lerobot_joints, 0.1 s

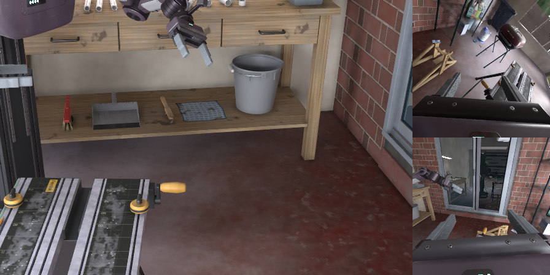R joints -32 40 50 119 -66 40 -146, 400 -308 1138, 57 82 -7, 82 -56 14, 110. L joints 1 47 1 125 -48 -24 -85, 535 179 1069, 74 -48 -47, -25 -85 47, 85. Torso joints 785. Camera 1461 -1125 1667, -50 73 -47, 82 57 2
{"right_j1.pos": -31.8, "right_j2.pos": 40.1, "right_j3.pos": 50.5, "right_j4.pos": 119.0, "right_j5.pos": -65.8, "right_j6.pos": 39.7, "right_j7.pos": -145.9, "right_grip.pos": 100, "left_j1.pos": 0.7, "left_j2.pos": 46.9, "left_j3.pos": 0.5, "left_j4.pos": 125.1, "left_j5.pos": -47.9, "left_j6.pos": -23.6, "left_j7.pos": -84.7, "left_grip.pos": 77, "t1.pos": 785.4}

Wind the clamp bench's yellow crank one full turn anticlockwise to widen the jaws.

{"right_j1.pos": -31.8, "right_j2.pos": 40.1, "right_j3.pos": 50.5, "right_j4.pos": 119.0, "right_j5.pos": -65.8, "right_j6.pos": 39.7, "right_j7.pos": -146.0, "right_grip.pos": 100, "left_j1.pos": 15.7, "left_j2.pos": 43.3, "left_j3.pos": -9.7, "left_j4.pos": 120.7, "left_j5.pos": -59.1, "left_j6.pos": -30.5, "left_j7.pos": -70.1, "left_grip.pos": 74, "t1.pos": 785.6}
